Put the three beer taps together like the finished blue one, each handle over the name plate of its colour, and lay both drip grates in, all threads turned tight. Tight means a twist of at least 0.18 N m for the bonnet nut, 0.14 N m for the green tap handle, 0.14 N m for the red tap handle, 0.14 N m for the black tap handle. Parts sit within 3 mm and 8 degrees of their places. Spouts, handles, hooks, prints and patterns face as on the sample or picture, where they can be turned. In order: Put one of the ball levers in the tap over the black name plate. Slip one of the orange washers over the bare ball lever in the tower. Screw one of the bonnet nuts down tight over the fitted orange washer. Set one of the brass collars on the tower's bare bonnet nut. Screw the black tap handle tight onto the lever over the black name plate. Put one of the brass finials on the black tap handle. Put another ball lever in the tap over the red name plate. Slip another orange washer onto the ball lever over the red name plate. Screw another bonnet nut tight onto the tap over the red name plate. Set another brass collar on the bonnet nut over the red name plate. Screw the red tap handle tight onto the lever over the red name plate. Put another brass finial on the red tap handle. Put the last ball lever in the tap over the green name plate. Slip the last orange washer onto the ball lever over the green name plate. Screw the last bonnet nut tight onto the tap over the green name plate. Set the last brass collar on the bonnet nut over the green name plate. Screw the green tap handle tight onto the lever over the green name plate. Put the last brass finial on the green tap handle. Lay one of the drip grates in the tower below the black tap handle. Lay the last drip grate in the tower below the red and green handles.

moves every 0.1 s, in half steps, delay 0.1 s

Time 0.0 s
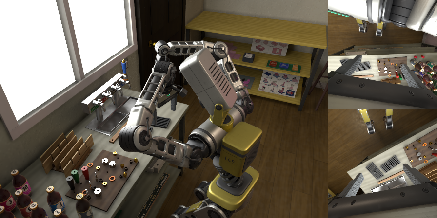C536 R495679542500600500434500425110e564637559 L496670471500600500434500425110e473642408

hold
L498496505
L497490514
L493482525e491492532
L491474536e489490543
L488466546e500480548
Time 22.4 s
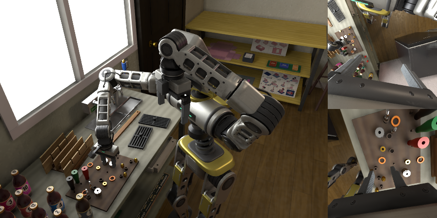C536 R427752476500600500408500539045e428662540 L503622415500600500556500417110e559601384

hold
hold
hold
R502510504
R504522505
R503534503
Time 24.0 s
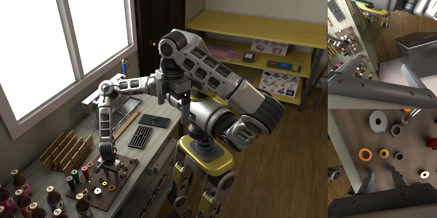C536 R427776477500600500407500538045e427674532 L503622415500600500556500417110e559601384

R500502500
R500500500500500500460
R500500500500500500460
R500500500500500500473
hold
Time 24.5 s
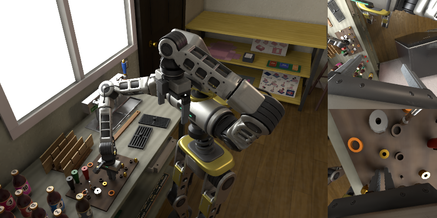C536 R427777477500600500407500538000e427675532 L503622415500600500556500417110e559601384

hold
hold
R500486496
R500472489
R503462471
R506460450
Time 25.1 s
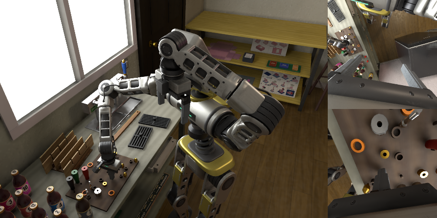C536 R427773475500600500407500538000e427673531 L503622415500600500556500417110e559601384

R507464432
R507472426500500500540e495490439
R507486432500500500540
R506500446500500500539
R504512468
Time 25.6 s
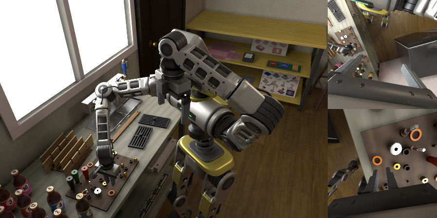C536 R429766457500600500407500538045e426672517 L503622415500600500556500417110e559601384

R501518487
R500512496
hold
hold
R500500500
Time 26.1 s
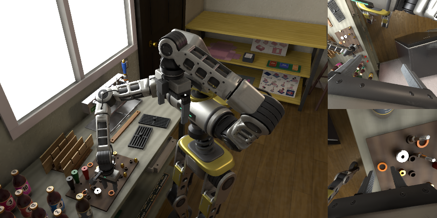C536 R430768454500600500407500538045e427673514 L503622415500600500556500417110e559601384

R500502500
R500508500
R499516498
R499526498
R500532500
R501528502
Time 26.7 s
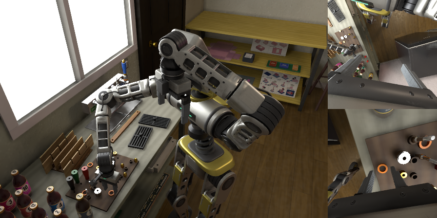C536 R430772454500600500407500538045e427676513 L503622415500600500556500417110e559601384

R500520500
R500512500
R498506501
hold
hold
